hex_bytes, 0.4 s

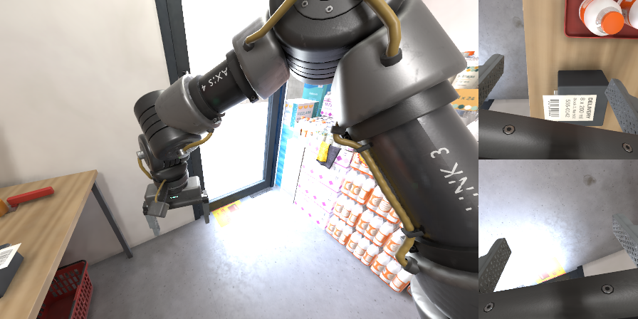R -144 341 290, 0 100 0, -96 0 -29, 110. L -561 312 124, 0 100 0, -96 0 -30, 110. Base. Head -17 29. Camera 513, 0 48 88, 100 0 0

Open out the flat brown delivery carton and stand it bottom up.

8008008008008008000008008008008008008000003F0800800800800
